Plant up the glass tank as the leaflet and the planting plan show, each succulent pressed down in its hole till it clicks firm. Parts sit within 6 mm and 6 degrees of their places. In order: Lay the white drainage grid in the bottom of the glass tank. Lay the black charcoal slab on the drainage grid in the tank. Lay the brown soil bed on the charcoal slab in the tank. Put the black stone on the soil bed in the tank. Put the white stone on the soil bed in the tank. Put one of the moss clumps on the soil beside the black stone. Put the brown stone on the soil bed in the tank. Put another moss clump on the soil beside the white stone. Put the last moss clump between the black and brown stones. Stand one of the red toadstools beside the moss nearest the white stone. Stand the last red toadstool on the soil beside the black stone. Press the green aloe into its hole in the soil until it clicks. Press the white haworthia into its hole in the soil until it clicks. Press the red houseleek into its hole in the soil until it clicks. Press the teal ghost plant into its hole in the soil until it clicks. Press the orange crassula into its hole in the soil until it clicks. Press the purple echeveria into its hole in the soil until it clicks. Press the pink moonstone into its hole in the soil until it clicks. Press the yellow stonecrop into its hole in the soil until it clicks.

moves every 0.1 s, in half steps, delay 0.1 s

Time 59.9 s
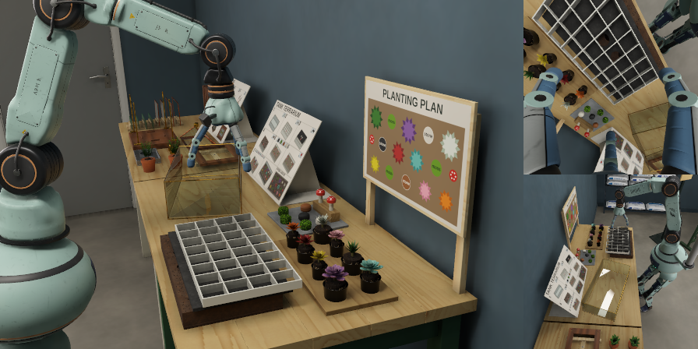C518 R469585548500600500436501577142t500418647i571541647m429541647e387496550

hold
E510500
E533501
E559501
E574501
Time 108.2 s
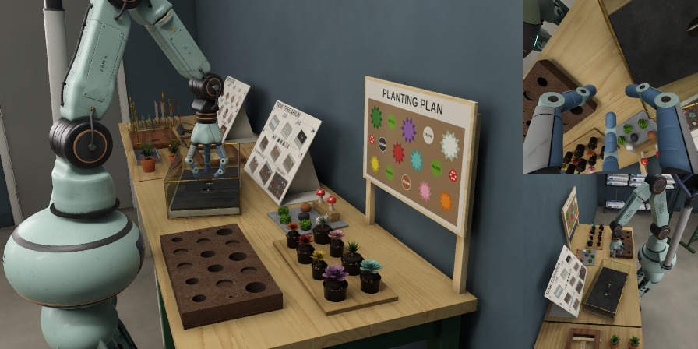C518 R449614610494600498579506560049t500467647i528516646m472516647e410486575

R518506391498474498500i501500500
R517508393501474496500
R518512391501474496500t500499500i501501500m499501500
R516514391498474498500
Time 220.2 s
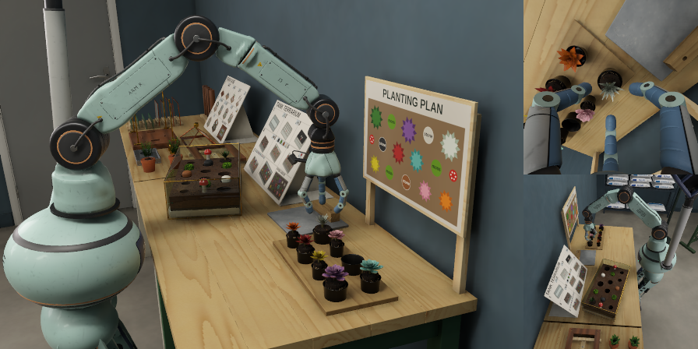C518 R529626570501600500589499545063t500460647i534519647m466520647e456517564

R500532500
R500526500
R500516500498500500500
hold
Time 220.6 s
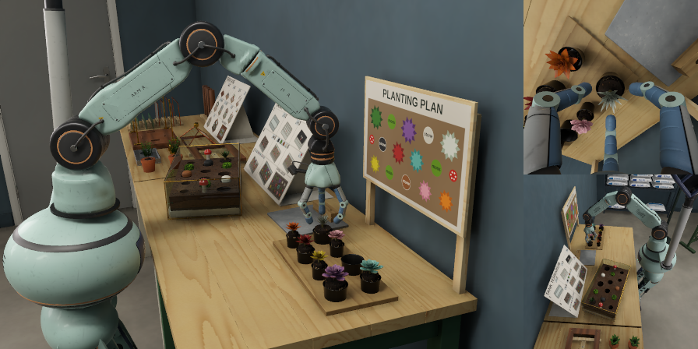C518 R529633570501600500589499545063t500460647i534519647m466520647e459520564

hold
Rt500506500i495497500m505497500
Rt500502499i498499499m503498499
Rt500507498i491495498m509495498
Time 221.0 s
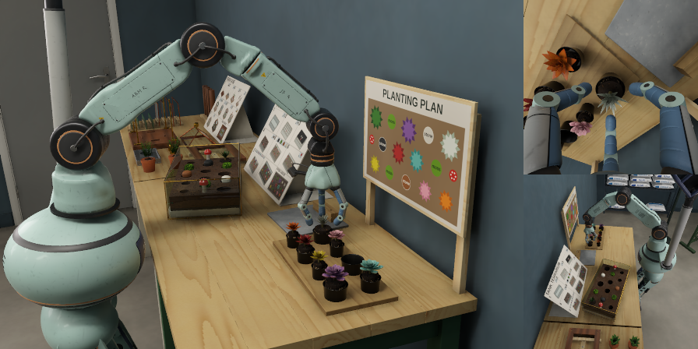C518 R529634570501600499589499545061t500461647i533519647m466520647e459521564

Rt500505500i496498500m504497500
Rt500499500i500500501m500500501
Rt500505499i493496498m507496498
Rt500511496i485491494m515491494
Rt500516495i481489492m520489492
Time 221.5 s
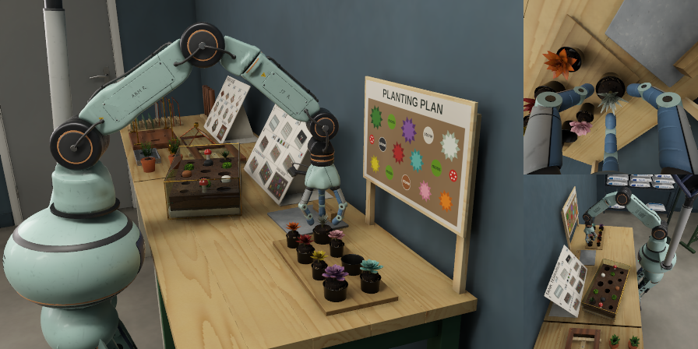C518 R529634570501600499589499545055t500464646i530517647m470518647e459521564

hold
Rt500514496
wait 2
R500478500
R500456502
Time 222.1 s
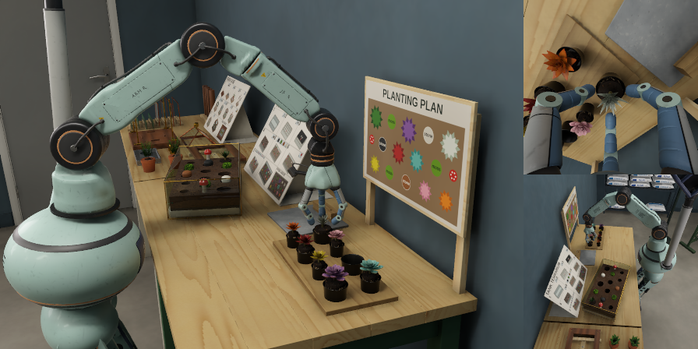C518 R529634570501600499589499545051t500466646i529517646m471517646e459521564

R495444505500502500500
R486442514
R467438531500504500500
R448440548500506500500
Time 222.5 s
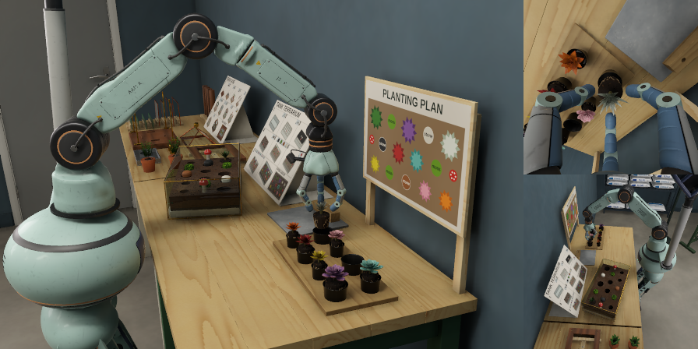C518 R527623572501600499590499544051t500466646i529517646m471517646e454514564

R437446561500508500500
R433452566502508502500
R430460568502508502500
R428466569500506502500
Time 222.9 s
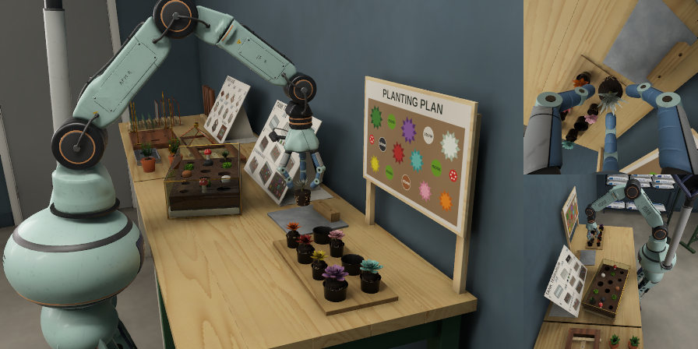C518 R514611584502600500592499539051t500466646i529517646m471517646e442503569

R426470571500506502500
R425474573502508502500
R425478573502508502500
R426480571500506502500
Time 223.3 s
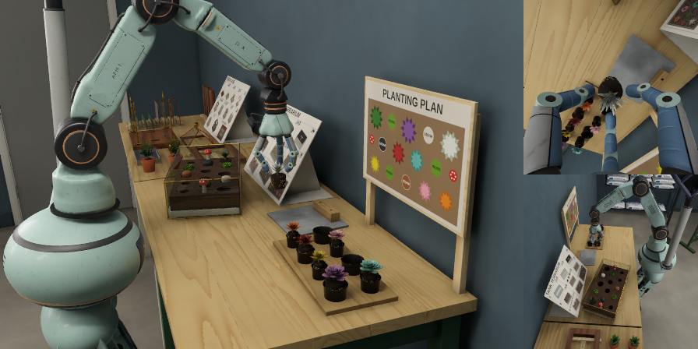C518 R498605599501600500594499534051t500466646i529517646m471517646e430495574

R425484573500506500500
R425490573502508500500
R425498573502508502500
R423504573502506502500
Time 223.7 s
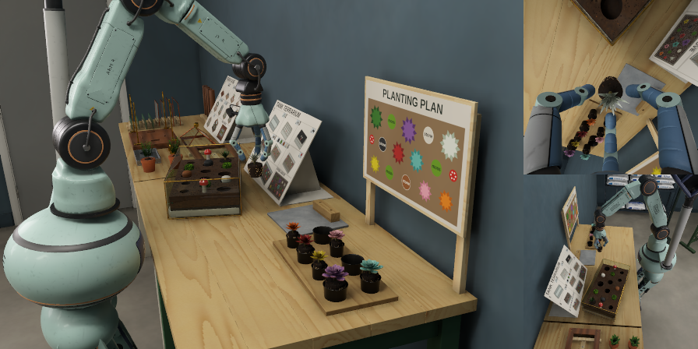C518 R482602614502600499596498529051t500466646i529517646m471517646e421491577

R426514571502506502500
R428526569502506502500
R437544563500506500500
R450558549500506500500
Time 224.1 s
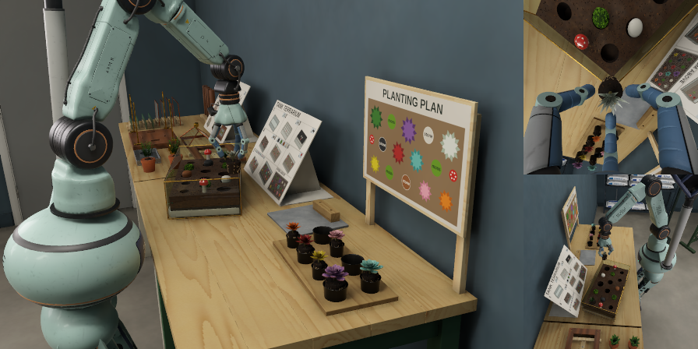C518 R466605630501600500597499525051t500466646i529517646m471517646e416490583

R469558529502506502500
R486548512502504502500
R497526504502502500500
hold
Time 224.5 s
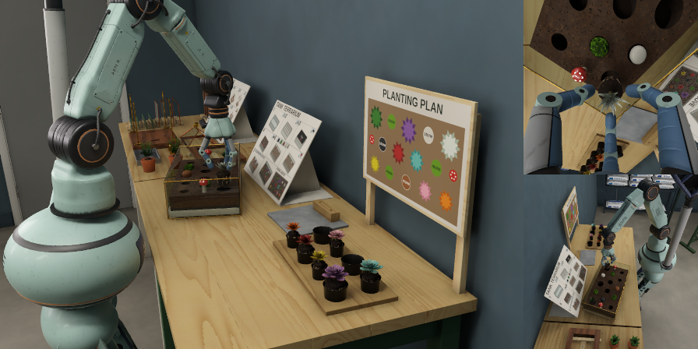C518 R458616637501600499598500521051t500466646i529517646m471517646e418494590

hold
hold
R500514500
R500528500
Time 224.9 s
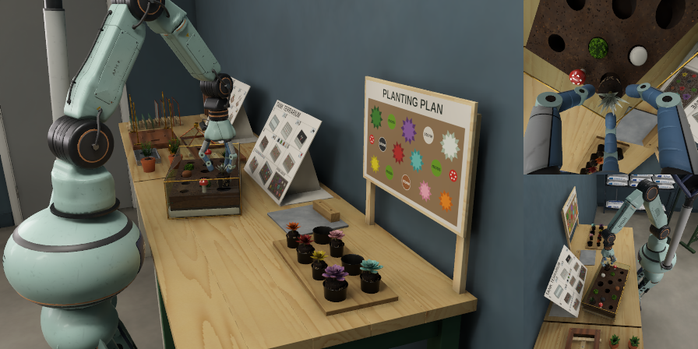C518 R458617637501600500598499520051t500466646i529517646m471517646e418494590

R500532500
R500530500
R498530498
R500528498
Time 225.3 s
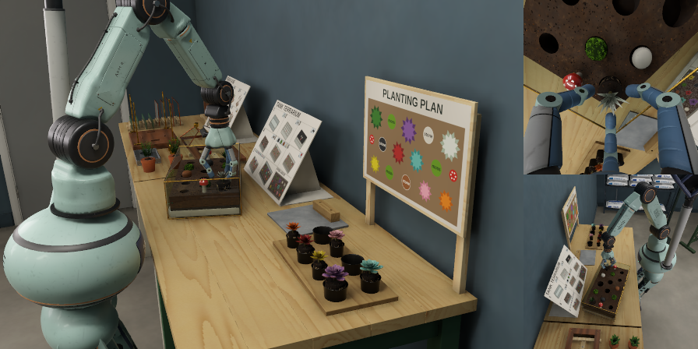C518 R458624637501600500598499520051t500466646i529517646m471517646e421497593

R500524500
R500520500
R500516498
R500520498m516488494
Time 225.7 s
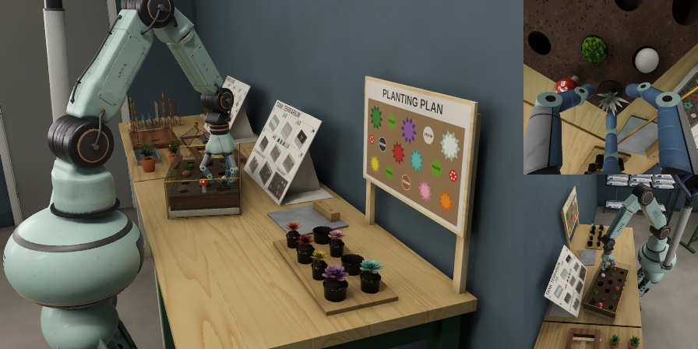C518 R458628637501600500598499521051t500466646i529516646m472517646e423499596

R500522498m517489494
R500522498
R498514498
R499506496
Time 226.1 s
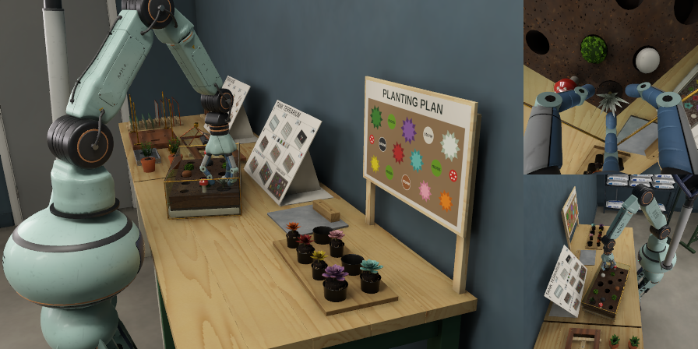C518 R458629637502600499598498521051t500465646i529516645m472517645e423499596

R499500496
R499496496
R499496496
hold
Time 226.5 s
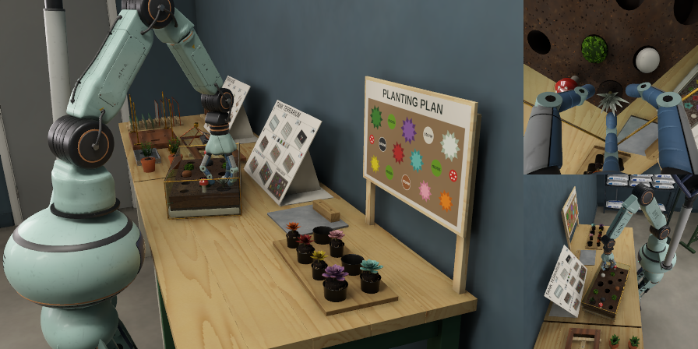C518 R458628637501600500598499521051t500466646i530516645m473518646e423499595

hold
R500500498500500500500
hold
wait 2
R500500500500500500500
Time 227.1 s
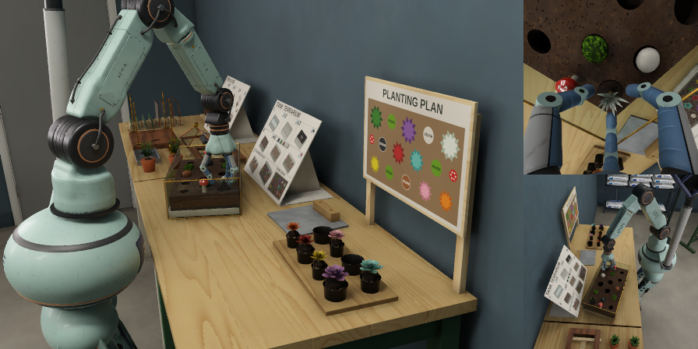C518 R458628637501600499598499522051t500466646i530516645m472517646e423499596

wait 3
Rt500510497i487493496m513492495
Rt500503499i496498499m504498499
Rt500499500i501501500m499501500
Rt500498500i502501500m498501500
hold
hold
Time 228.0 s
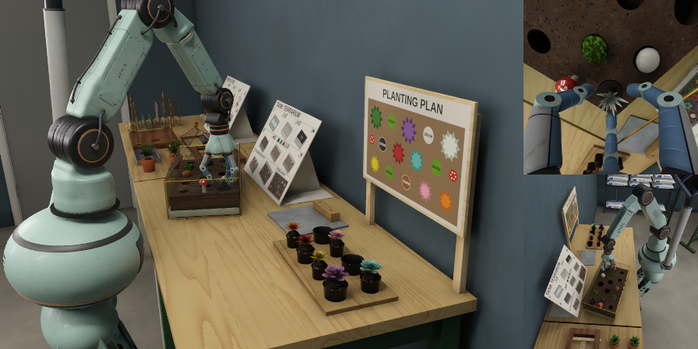C518 R458628637502600499598499522055t500463646i531517646m471518647e423499596

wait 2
R499476496502502502500
R501452492m498500500
R512440476502502500500t500501500m498500500
R523444457t500500501i500501500m498501500
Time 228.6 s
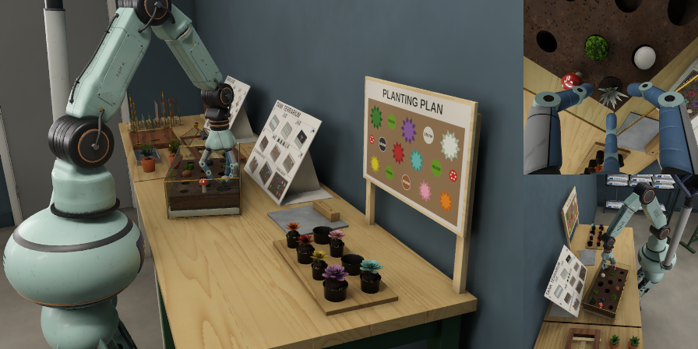C518 R458623636501600500598499521056t500463646i532517646m470518646e421496593

R537456437i501501501m498501500
R549472421500498500500m499500500
R553484411
R553492411
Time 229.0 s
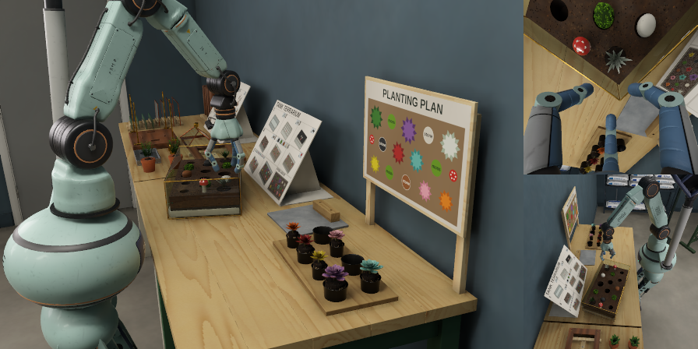C518 R466613624501600501598499521058t500463647i532518646m468519646e418491583

R553496411
R553502411498498500500
R553504411
R553508411i499500500
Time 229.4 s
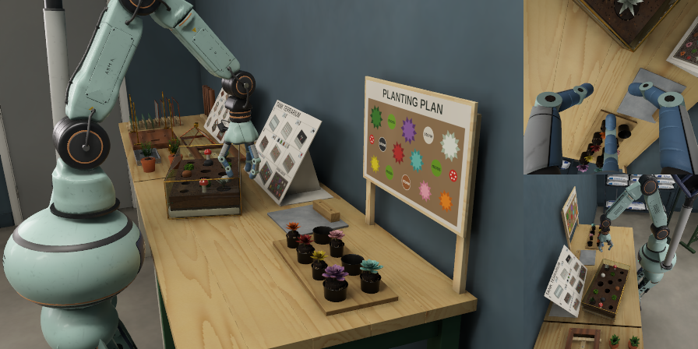C518 R477612604500600501598499522059t500463647i533518647m468519646e422491575

R553510411498498500500
R553510411
R553512413
R553514413
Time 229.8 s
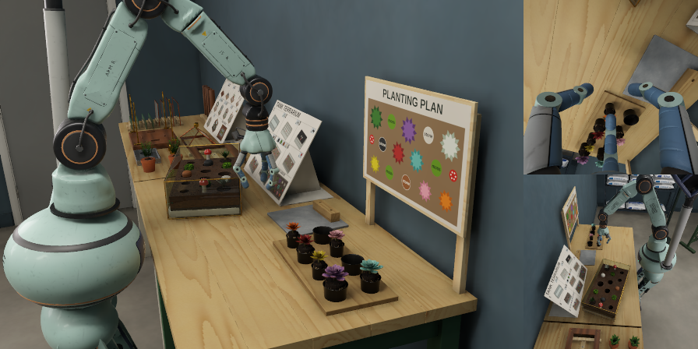C518 R489614585500600501597500523058t500463647i532518647m468519646e428493568

R551516411
R551516413498498498500
R553518411
R553520413
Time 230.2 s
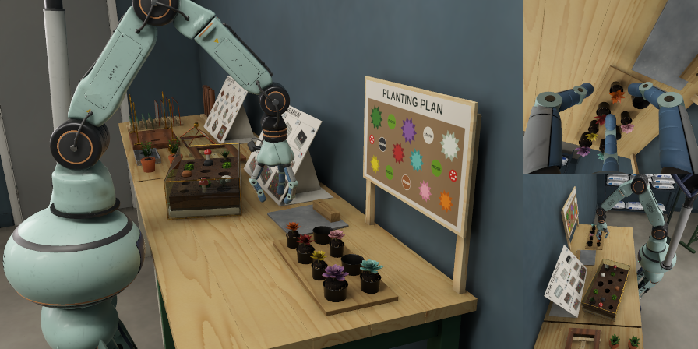C518 R500617566500600500597500524058t500463647i532518647m468519646e436497561

R550520417498498500500
R547522421
R536520439
R523518457
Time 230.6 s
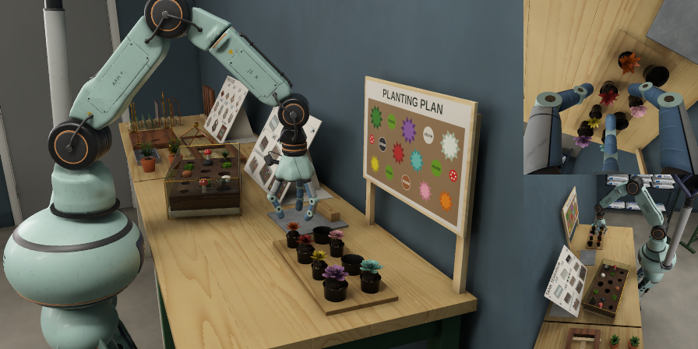C518 R511621548500600500597500525058t500463647i532518647m468519646e445504553

R511510480
hold
R500500500
hold
